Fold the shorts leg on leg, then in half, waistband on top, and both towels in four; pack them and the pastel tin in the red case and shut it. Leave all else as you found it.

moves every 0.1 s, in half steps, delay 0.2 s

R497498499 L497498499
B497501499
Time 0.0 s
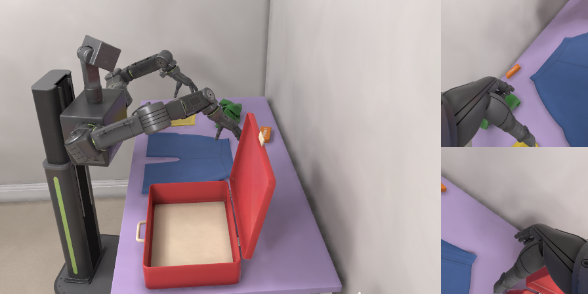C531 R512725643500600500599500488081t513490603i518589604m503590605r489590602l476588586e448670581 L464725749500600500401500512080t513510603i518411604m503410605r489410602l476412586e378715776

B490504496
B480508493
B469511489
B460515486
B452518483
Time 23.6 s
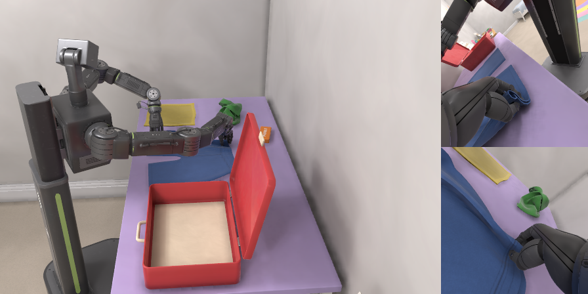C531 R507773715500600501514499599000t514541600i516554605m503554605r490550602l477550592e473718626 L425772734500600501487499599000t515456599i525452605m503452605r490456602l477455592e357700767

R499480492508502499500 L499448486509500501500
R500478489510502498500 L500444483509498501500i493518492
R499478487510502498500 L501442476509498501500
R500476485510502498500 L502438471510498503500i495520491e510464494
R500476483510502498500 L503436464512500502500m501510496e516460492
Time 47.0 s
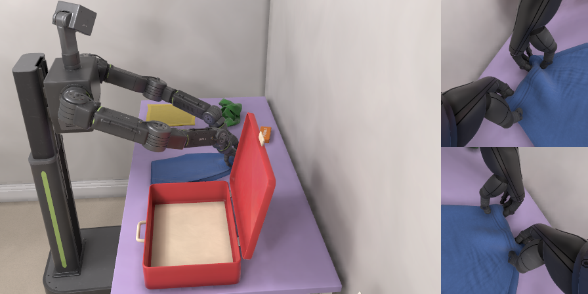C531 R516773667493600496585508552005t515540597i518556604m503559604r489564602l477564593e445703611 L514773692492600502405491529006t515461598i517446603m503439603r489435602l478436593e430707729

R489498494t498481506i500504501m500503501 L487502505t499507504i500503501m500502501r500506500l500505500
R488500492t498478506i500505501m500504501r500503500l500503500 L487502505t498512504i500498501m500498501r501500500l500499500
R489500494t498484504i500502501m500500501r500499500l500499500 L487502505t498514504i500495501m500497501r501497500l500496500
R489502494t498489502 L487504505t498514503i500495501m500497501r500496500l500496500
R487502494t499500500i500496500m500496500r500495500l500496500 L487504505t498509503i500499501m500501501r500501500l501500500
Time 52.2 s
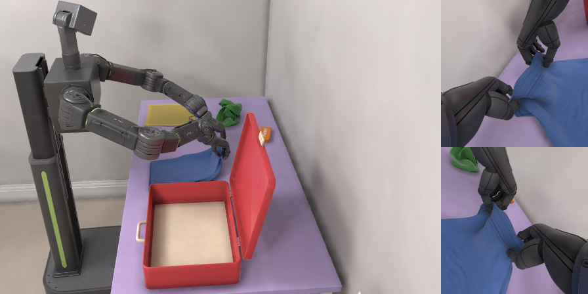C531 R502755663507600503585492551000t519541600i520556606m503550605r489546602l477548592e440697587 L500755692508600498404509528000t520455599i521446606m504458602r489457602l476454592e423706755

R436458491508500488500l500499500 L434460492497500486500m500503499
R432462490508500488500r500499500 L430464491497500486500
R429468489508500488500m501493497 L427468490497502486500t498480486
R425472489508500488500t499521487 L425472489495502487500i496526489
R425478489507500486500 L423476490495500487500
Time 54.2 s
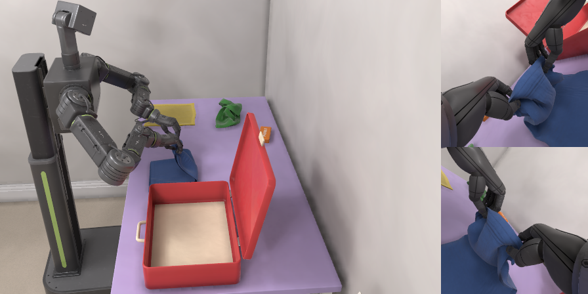C531 R457746657535591520578459547000t523544599i518556606m503541601r489544602l477545592e417705562 L455746684540591489413541526000t518455599i518446607m503459602r489457602l476455592e403719770

R498498501
hold
hold
hold
hold
L498500501
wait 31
R491500499 L491502499
R484504498501498497500 L484504498
R475508497 L475508497499502498500
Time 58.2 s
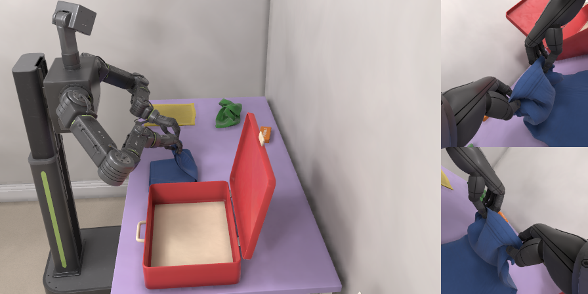C531 R457746657535591520578459547000t523544599i518556606m503541601r489544602l477545592e417705562 L454746684540591489413541526000t518455599i518446607m503459602r489457602l476455592e403719770

R470512495503498497500 L469510497499502496500e488508503
R465514494505500496500 L464514497498502494500
R462518496504500494500 L462518498498500494500
R461522494504498494500 L460524497498500494500
R461528494504498494500 L460528497498500494500
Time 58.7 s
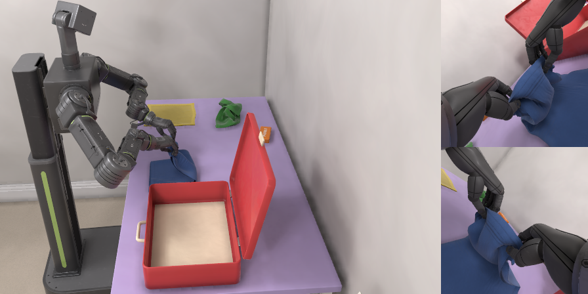C531 R452749656537590523577456547000t523544599i518556606m503541601r489544602l477545592e413707560 L449749684542590488414544526000t518455599i518446607m503459602r489457602l476455592e400722771

R463532493i498474489 L462530496
R466534496e484516498 L466534496499500496500
R469538497r500499500e489514500 L469536497
R473540498 L471540497e462530496
R475540497t494521486 L475540497e462530496
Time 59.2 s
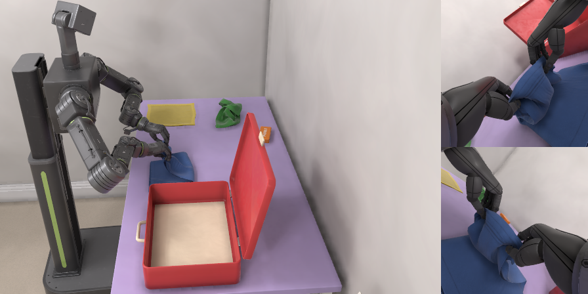C531 R445755655540588525575453546000t524544599i520556607m503541601r489544602l477545592e409711559 L442755683545589487415546525000t518455599i518446607m503459602r489458602l476455592e394727771

R480538497 L477540496
R481538497 L482538498
R484536498 L484536498
R488530498 L488532498
R491524499 L491526499
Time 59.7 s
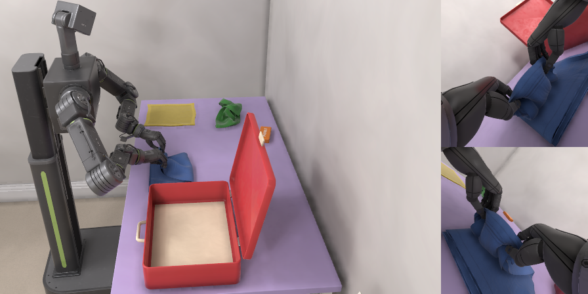C531 R441763654540588525575453546000t524544599i520556607m503541601r489543602l477545592e407714559 L438763682545588487415547525000t518454599i518446607m503459602r489458602l476455592e388731770

R496516500
hold
hold
hold
hold
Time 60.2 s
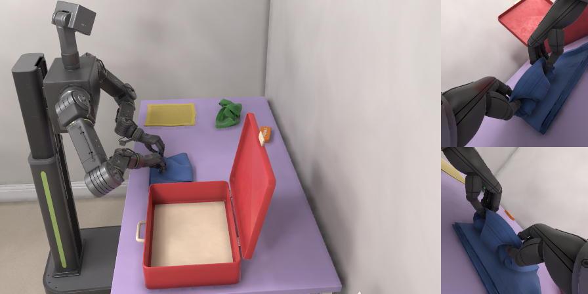C531 R440767654540588525575453546000t524544599i521556607m503540601r489543602l477545592e406715560 L437766682545588487415547525000t518454599i518446607m503459602r489458602l476455592e387733769

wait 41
Rt494520487i496474490m500499500 Lt499480487
Rt492511494i496480493m500503501r500503500l500503500 Lt498490494i499520493m500498500r500497500l500497500
Rt491493502i499490497m500509503r500508500l499507500 Lt495508502i499509497m500492502r500493500l500493500
Rt492481505i503496498m500513504l499509500 Lt494520505i499502499m500489503r500490500l500492500
Rt490479505i501497498m500513504r500508500l500507500 Lt494521506i499501499m500489503l500494500
Rt492482503m500510503l501504500 Lt495519504i500499499m500492502r500495500l501495500
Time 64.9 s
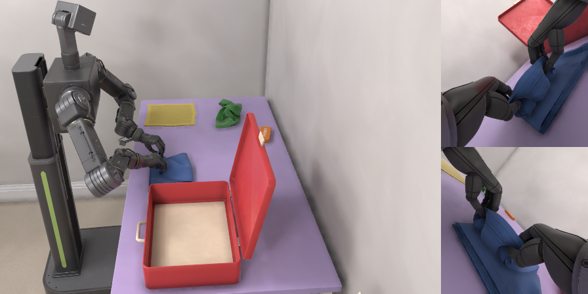C531 R440767654540589525575453547001t518537601i517555606m503547603r489550602l476551592e406715560 L437766682545588487415547525000t516462601i518448606m503452604r489451602l476449592e387733769

Rt495489502i500499500m500507502 Lt497512502m500497501
Rt500499500 L498500501t499504500i500499500
Ri500499500m500504500r500501500l500502500 Lt501498500i500498501r500499500l500498500
Rm500502500 Lt501496499i500499500
R496498501498500501500t501500500i500502500m500499499r500502500l500503500 L498498501501500502500t501498500i500498500m500499500r500498500l500498500
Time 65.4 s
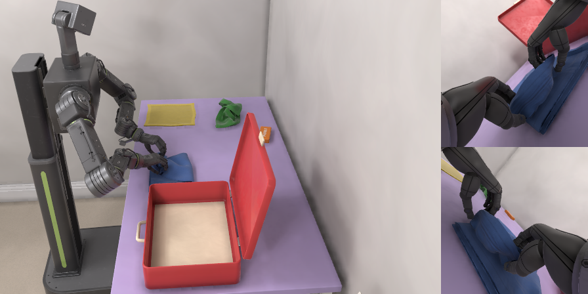C531 R440767654540589525575453546021t511522604i518553605m503558606r489555602l477556592e406715560 L437767682545588487415547525021t512479605i518446605m503445606r489446602l477444592e387733769

R496498501497500503500i500503500 L497498499501500504500r500498500
R496498500498500505500t501498500i500504500m500500499r500503500l500503500 L496498500502500506500t500502500i500497500m500497499r500497500l500497500
R494498500496500506500m500501500 L494498500503500507500r500497500
R491498499496500506500t500497500i500504500m500503500r500504500l500503500 L491498499503500507500m500498500
R489498500494502507500t500497500l500503500 L489498500502500510500t500503500i500497500m500497500r500497500l500497500
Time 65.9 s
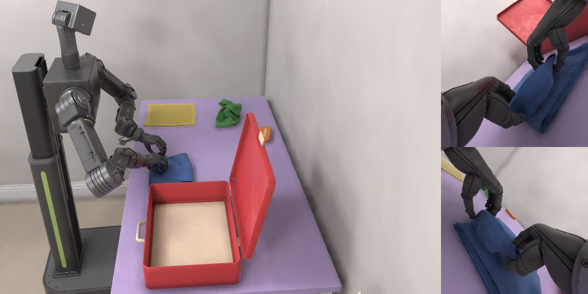C531 R440766654537590523576456547023t513521604i518557605m503558605r489558602l477560592e406715560 L436767682542590487414544526023t512478605i518443605m503443605r489442602l477441592e387732769

R488498498495502509500t500496500i500503500m500503500r500503500l500503500 L487498499502500510500
R487498499494500511500t500496500i500503500m500503500r500503500l500503500 L487498499503500512500t500504500i500496500m500496500r500496500l500496500
R484498498492500512500i500503500m500503500r500503500l500503500 L485498500505500513500i500498500m500498500r500498500l500498500
R482498498492500512500t500497500i500503500l500503500 L482498498506500515500t500504500i500497500m500497500r500497500l500497500
R480498497491500514500t500497500i500503500m500503500r500503500l500503500 L480500499506500515500
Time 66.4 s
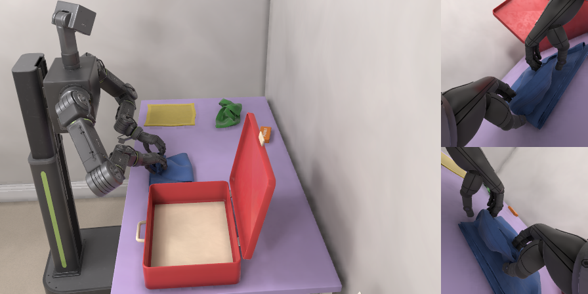C531 R438766653532593519579463548033t512517604i518562605m503562605r489563602l477564592e407715560 L434766682535593489411537526031t512482605i518439605m503438605r489438602l477437592e388732769

R478498498491500514500 L478500498504500516500t500503500i500497500m500497500r500497500l500497500e513498495
R477500496493500514500t500498500i500502500m500502500r500502500l500502500 L476500499504500516500m500497500
R477500496492500512500 L478500498503500514500t500502500i500498500m500497500r500498500l500497500
R478500498494500511500t500498500i500501500m500501500r500502500l500502500 L478500498504500511500t500502500i500498500m500497500r500498500
R480500499495500509500i500501500m500501500r500501500 L480500497504500509500e481516490
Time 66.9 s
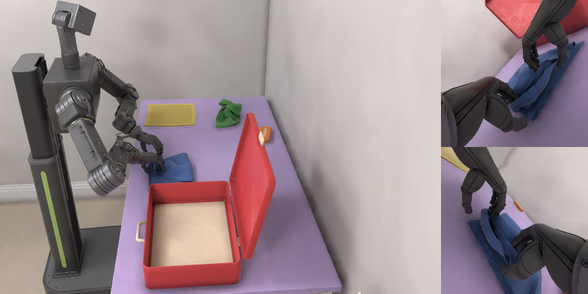C531 R433766653523596514582473550040t512513604i518566605m503566605r489566602l477568592e408714561 L430767682525596492408526528039t512486605i518435605m503434605r489435602l477433592e390732768

R485500500497500508500 L484500498503500507500e466526490
R488500498 L489500500e467522492
Le481514497
R497500499498500501500 Lm500501500
R498500501
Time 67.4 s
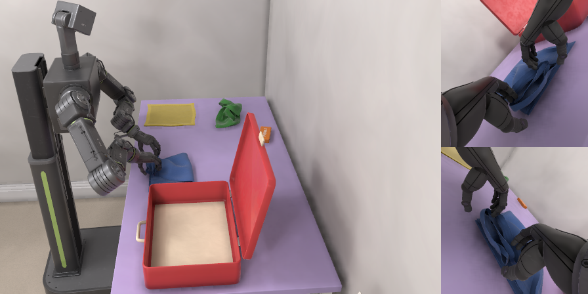C531 R430767652518598511583479551042t512512604i518566605m503567605r489567602l477569592e409714561 L427767681520598494406521528042t512488605i518434605m503432605r489433602l477432592e386736766

hold
hold
hold
B499500500
B490500500
B475500500
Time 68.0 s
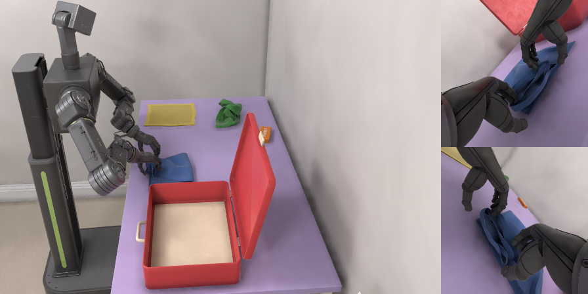C531 R430767652518598511583479551042t512512604i518566605m503567605r489567602l477569592e409714561 L427767681520598494406521528041t512488605i518434605m503433605r489433602l477432592e385736766

L493498498500500500500 B463500500
B460500500
B468500500
B484500500
hold
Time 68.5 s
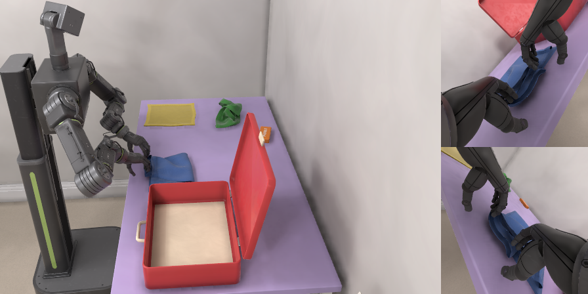C531 R414766650519598511583479551042t512512604i518566605m503567605r489567602l477569592e392715559 L410766679521598494406521528041t512488605i518434605m503433605r489433602l477432592e369736764

hold
hold
hold
hold
hold
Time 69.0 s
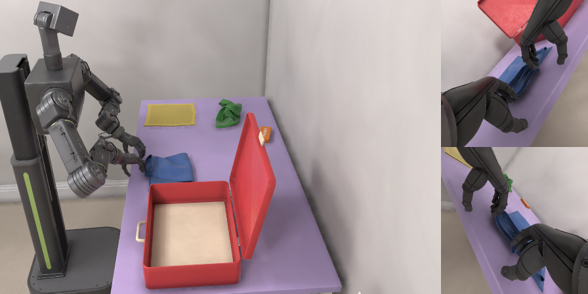C531 R414767650518598511584479551042t512512604i518566605m503567605r489567602l477569592e392715559 L410767679520598494406521528041t512488605i518434605m503433605r489433602l477432592e369736764

hold
hold
hold
L496498501
hold
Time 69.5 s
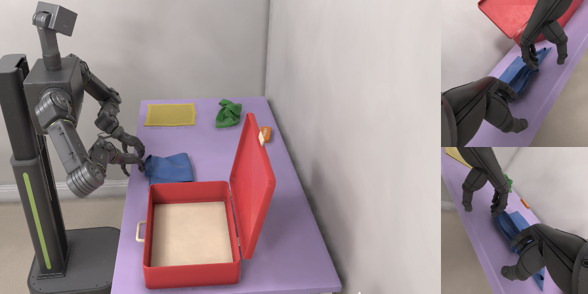C531 R413767650518598511584479551042t512512604i518566605m503567605r489567602l477569592e392714559 L410767679520598494406521528041t512488605i518434605m503433605r489433602l477432592e369736764

hold
hold
R505494502499500503500 L506494504501502502500
R512488504498500505500 L512488508501506504500
R520480507495500509500 L520480513502510506500
R527476509494500511500 L524476518503514507500
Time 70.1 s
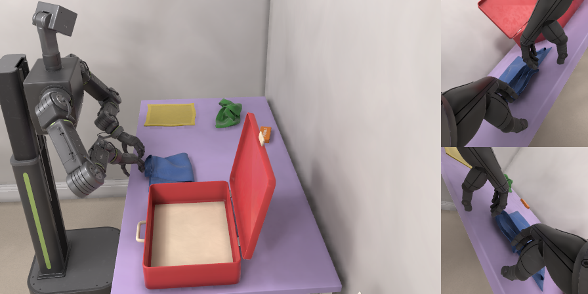C531 R414766650517598510584480551042t512512604i518566605m503567605r489567602l477569592e392714559 L410766679520598494406520528041t512488605i518434605m503433605r489433602l477432592e369735764

R533470508491500514500 L533470524504516509500
R538466509491500514500t500499500i500501500m500501500r500501500 L538466526504518511500t501501500i500499500r500499500l500499500
R541462505492500512500 L541462529504516511500
R544458502493502509500t500498500i500502500m500502500r500502500l500502500 L545460532504512511500t500502500i500498500m500498500r500498500l500498500
R545456499497502508500 L547456533504506509500
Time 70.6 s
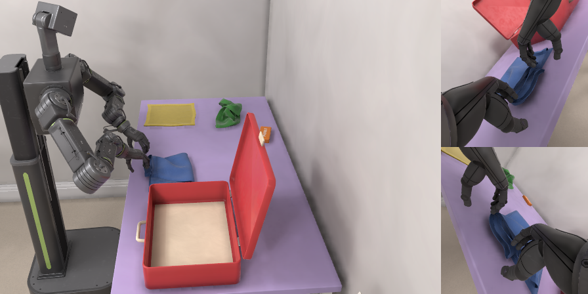C531 R420761651509599505585490552043t512512604i518567605m503567605r489567602l477569592e399710561 L416761683513599495409514538042t512488605i518433605m503433605r489433602l477431592e375727770

R548454496498504505500t500498500i500502500m500502500r500503500l500502500 L550454534503502507500t500503500i500498500m500497500r500498500l500498500
R548454492498504505500r500502500 L551454536503498507500t500502500
R549454487497504503500t500498500i500502500m500502500r500502500l500502500 L551454538t500502500i500498500m500498500r500498500l500498500e524452516
R547456483497504503500 L549454537502496506500i500498500
R546458480499504503500t501498500i500502500m500502500r500502500l500502500 L549456537502496506500t500502500i500497500m500498500r500498500l500498500
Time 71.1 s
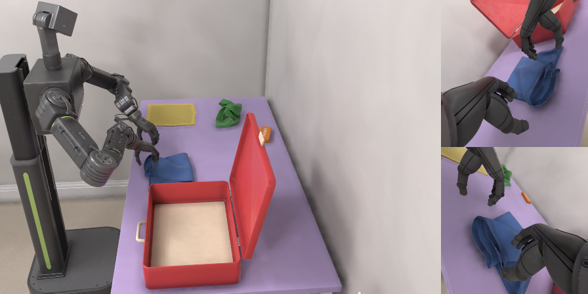C531 R429753651504600502586496550047t512509604i518569605m503569605r489570602l477572592e403704562 L426753690506600497409507542047t512491605i518431605m503430605r489430602l477428592e380718774

R543460479499504503500e504462490 L546458534502496506500i500498500
R538460476499504503500t500498500i500502500m500502500r500502500 L543462532502498506500t500502500i500498500m500498500r500498500l500499500e519458510
R535464475499504503500 L540466529502498506500e517458510
R530468477499504503500t500498500l501501500 L534470527t500502500r500498500l500499500e517456510
R525474482m500501500 L528474521501498504500e514464507
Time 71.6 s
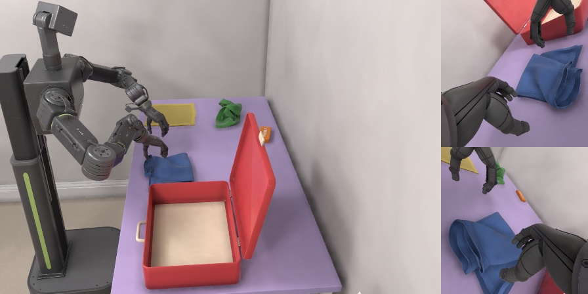C531 R438745646501600501588498548052t513507604i518572605m503572605r489573602l476574592e404697559 L436745697502600499408502540052t512493605i518428605m503428605r489428602l477426592e383709777

R519480484498502501500 L522478517
R513486489
L505492507502498499500
hold
hold
